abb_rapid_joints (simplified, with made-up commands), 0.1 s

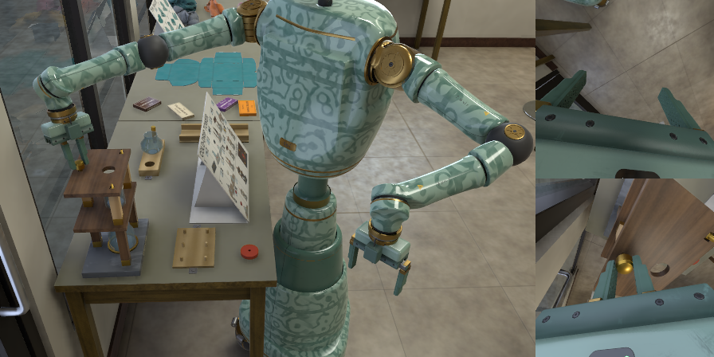R joints 79 28 -68 33 116 -107 -49, 606 -333 317, 1 20 -98, -100 6 0, 25. L joints 26 79 -47 113 98 -89 58, 330 420 225, 0 0 -100, 0 100 0, 110. Torso joints 503. Base. Camera 1099 753 1051, -62 -53 -58, -67 74 3
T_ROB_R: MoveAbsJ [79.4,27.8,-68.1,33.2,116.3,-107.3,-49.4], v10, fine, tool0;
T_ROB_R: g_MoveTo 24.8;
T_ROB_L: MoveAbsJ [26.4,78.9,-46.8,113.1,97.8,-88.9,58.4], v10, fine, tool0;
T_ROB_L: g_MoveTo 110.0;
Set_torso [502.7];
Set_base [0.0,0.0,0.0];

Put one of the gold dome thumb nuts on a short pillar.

T_ROB_R: MoveAbsJ [79.0,27.3,-68.0,32.1,115.7,-106.5,-50.4], v50, fine, tool0;
T_ROB_R: g_MoveTo 1.0;
